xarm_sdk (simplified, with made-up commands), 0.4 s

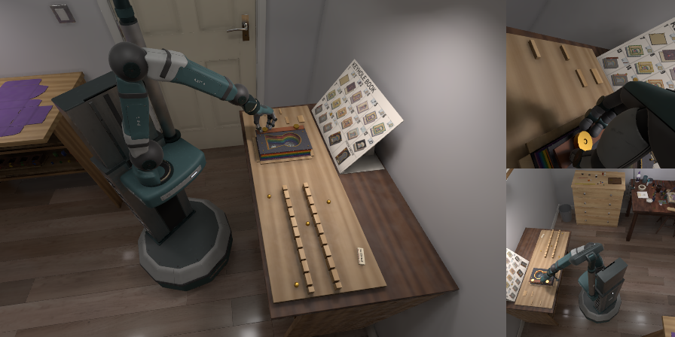R 268 438 85, 12 -3 -99, 29 96 0, 26, tips 15 26 124, 24 66 125, 6 67 124. Base. Camera 755 -225 811, -41 48 -77, 78 63 -2
arm.set_servo_cartesian([267.9, 437.8, 85.1, 179.9, 7.1, 162.9])
arm.set_gripper_position(229)
arm.move_thumb(15.2, 25.8, 123.5)
arm.move_index(23.6, 65.9, 124.5)
arm.move_middle(5.6, 67.5, 123.9)
base.move(0.0, 0.0, 0.0)

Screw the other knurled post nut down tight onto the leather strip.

arm.set_servo_cartesian([267.8, 438.2, 84.1, 179.8, 8.2, 164.4])
arm.set_gripper_position(222)
arm.move_thumb(14.5, 26.5, 124.1)
arm.move_index(23.6, 65.0, 125.0)
arm.move_middle(6.2, 65.8, 124.7)
